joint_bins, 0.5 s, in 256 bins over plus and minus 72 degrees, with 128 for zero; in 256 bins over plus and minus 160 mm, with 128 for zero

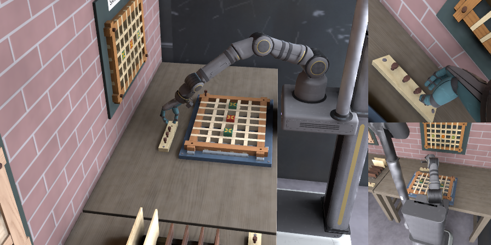R joints -15 60 11 62 -42 28 48, 652 208 50, -1 1 -100, 100 4 -1, 21, tips 12 23 104, 18 56 105, 4 56 105. Torso joints 587. Base. Camera 281 1778 1072, 16 -83 -54, -98 -18 -2

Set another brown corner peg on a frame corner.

128 129 128 126 128 130 127 65 128 128 128 128 128 128 128 128 128 128 128 128 128
